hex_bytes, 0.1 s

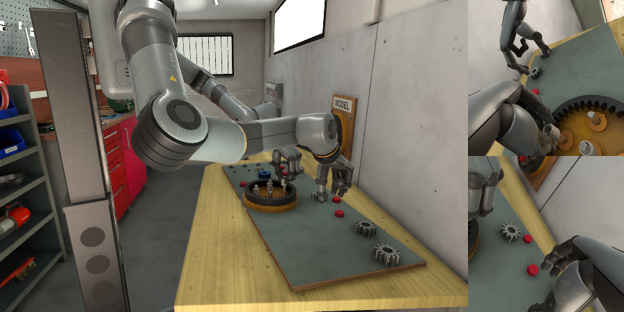R 256 321 684, 0 100 0, 78 0 62, 53, tips 17 12 124, 27 82 125, 6 82 125, -13 40 66. L 160 335 837, 0 100 0, -69 0 72, 9, tips 17 -32 123, 25 -60 124, 6 -55 124, -14 -42 57. Base. Camera 1278, 0 29 96, 100 2 0

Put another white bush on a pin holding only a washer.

8008008008008008007168008008008008008008008008008008008007FA7F881F800800800FFF800800800800800800800800800800800800800800800
